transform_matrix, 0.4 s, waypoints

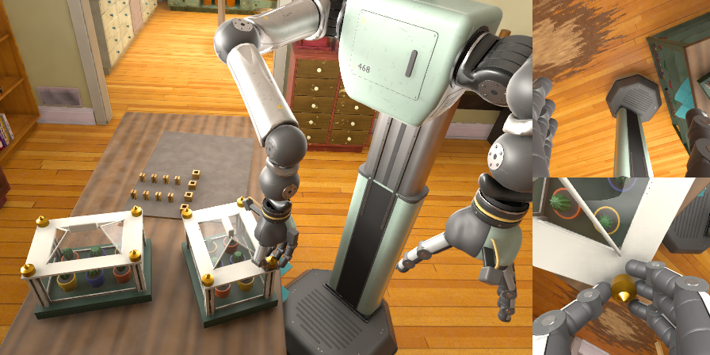R 511 54 167, -1 0 -100, -99 -11 1, 21, tips 0 -18 145, 23 13 146, 0 20 147, -23 13 146. L 448 384 377, -1 0 -100, 40 -92 0, 126, tips 0 76 145, 23 -74 147, 0 -74 147, -23 -74 147. Base. Camera 931 440 847, -56 -56 -61, -74 67 6
right matrix: 0.111 -0.994 -0.012 0.511 -0.994 -0.111 -0.004 0.054 0.003 0.013 -1.000 0.167; gripper: 0.021; thumb: 0.000 -0.018 0.145; index: 0.023 0.013 0.146; middle: 0.000 0.020 0.147; ring: -0.023 0.013 0.146
left matrix: 0.915 0.403 -0.006 0.448 0.403 -0.915 0.000 0.384 -0.005 -0.003 -1.000 0.377; gripper: 0.126; thumb: 0.000 0.076 0.145; index: 0.023 -0.074 0.147; middle: 0.000 -0.074 0.147; ring: -0.023 -0.074 0.147
base: 0.000 0.000 0.000

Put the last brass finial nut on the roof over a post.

right matrix: -0.696 -0.718 -0.011 0.511 -0.718 0.696 0.012 0.053 -0.001 0.016 -1.000 0.167; gripper: 0.006; thumb: 0.000 -0.015 0.144; middle: 0.000 0.014 0.146; ring: -0.023 0.014 0.146
left matrix: 0.915 0.403 -0.007 0.448 0.403 -0.915 0.001 0.384 -0.005 -0.004 -1.000 0.377
